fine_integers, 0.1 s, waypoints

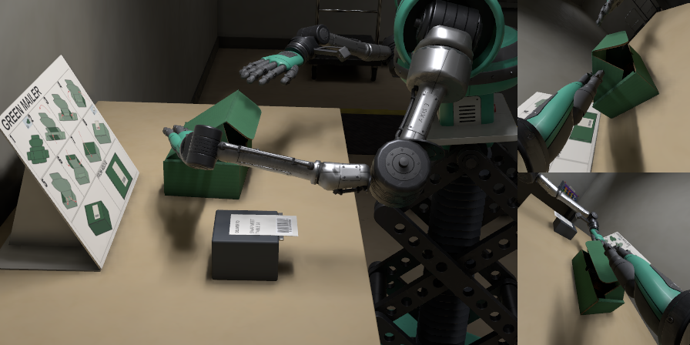R 401 -23 914, 28 43 -86, 31 81 50, 30, tips 56 104 74, 27 143 97, 4 153 102, -18 147 96, -40 122 86. L 520 271 849, 32 -37 -87, -21 87 -45, 28, tips 56 -104 74, 27 -143 96, 4 -151 106, -18 -145 97, -40 -123 85. Base. Camera 172 1639 1446, 14 -91 -39, -99 -16 2
40127,-2292,91406,5568,28014,7331,2963,5583,10355,7426,2733,14338,9717,400,15298,10187,-1809,14675,9563,-4002,12247,8551,52017,27094,84903,-3988,27726,-6197,2811,5610,-10386,7430,2665,-14332,9648,404,-15063,10566,-1778,-14462,9722,-4027,-12331,8461,0,0,0

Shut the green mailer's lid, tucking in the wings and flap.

36302,1231,89900,5708,28494,7261,2861,5578,10357,7428,2725,14301,9710,395,15300,10183,-1805,14698,9563,-3982,12236,8487,51971,27076,84870,-4045,27685,-6198,2756,5549,-10444,7349,2858,-14239,9701,398,-15348,10155,-1763,-14474,9696,-4026,-12303,8402,-44,28,1
